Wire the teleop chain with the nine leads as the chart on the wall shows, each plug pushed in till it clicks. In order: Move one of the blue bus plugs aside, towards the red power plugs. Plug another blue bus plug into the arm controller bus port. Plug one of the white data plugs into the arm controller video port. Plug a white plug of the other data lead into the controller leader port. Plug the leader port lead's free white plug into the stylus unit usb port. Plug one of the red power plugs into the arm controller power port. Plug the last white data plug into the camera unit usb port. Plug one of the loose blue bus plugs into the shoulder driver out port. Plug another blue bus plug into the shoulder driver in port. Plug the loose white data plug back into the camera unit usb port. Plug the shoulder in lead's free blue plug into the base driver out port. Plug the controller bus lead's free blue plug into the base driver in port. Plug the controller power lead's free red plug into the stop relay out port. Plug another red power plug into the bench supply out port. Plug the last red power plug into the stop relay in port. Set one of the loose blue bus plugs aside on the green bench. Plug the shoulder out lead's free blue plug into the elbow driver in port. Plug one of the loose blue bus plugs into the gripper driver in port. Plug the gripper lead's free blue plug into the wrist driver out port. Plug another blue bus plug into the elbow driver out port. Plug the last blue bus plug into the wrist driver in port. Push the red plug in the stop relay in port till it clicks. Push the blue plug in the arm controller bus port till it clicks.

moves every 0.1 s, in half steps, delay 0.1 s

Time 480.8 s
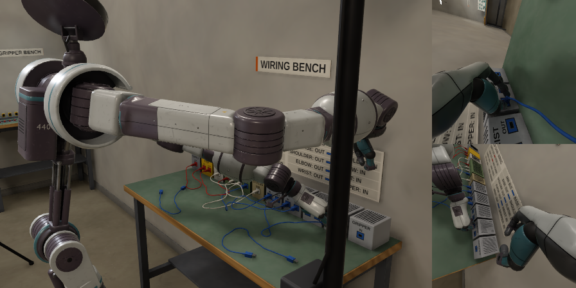C516 R618609563520598500503500600014t524534633i526583636m509555593e522557471 L598672594557571541440503580000t514456652i533434654m509444579e455600638

hold
hold
hold
hold
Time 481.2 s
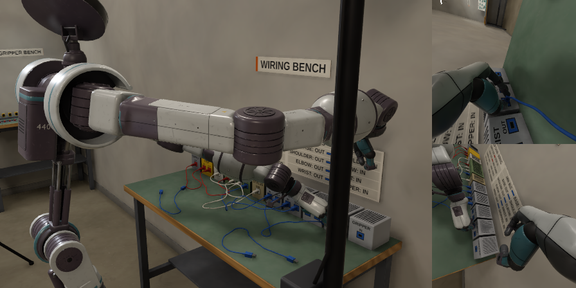C516 R619609563520598500503500600014t524534633i526583636m509555593e522557471 L599672594557571541440503580000t515456652i533433654m509444579e455599638

hold
L511512512t509475491i495519491
L503512508t509477492i495517492
L498510504t510479493i497517492
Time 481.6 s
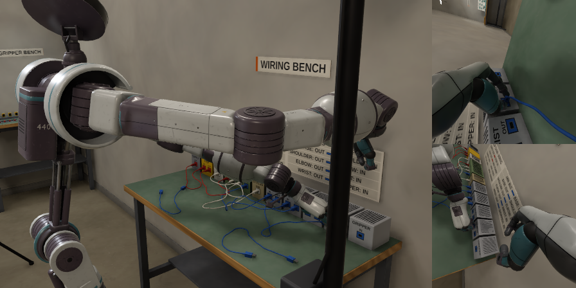C516 R619609563520598500503500600014t524534633i526583636m509555593e522557471 L598672593557571541440503580000t512456652i528432654m509444579e455600638

L494504499t512478494i501516494
L491502497t512479494i501515494
L488502493t512480494
L490500492t510486497i500511496
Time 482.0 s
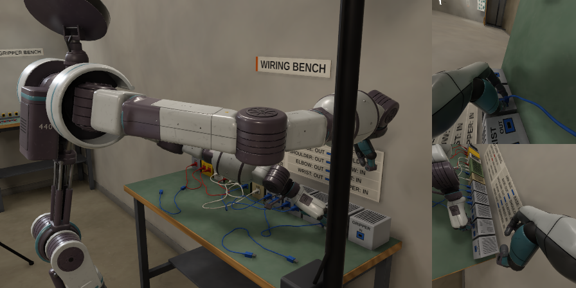C516 R620610564520598500503500600014t524534633i526583636m509555593e522557471 L597673593557571541440503580000t512457652i526431654m509444579e453601640

Lt510492499i500506498
Lt509492499i500506498
Lt507491498
Lt504491498
